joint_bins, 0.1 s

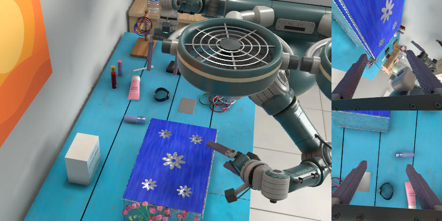R joints 67 38 -55 105 -92 92 -29, 344 -74 210, 1 41 -91, 100 0 1, 80. L joints -49 11 78 125 122 -105 -136, 111 280 207, 57 -70 -44, 61 0 79, 80. Torso joints 529. Camera 134 1084 1041, 12 -75 -65, -98 -19 4

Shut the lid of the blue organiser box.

done
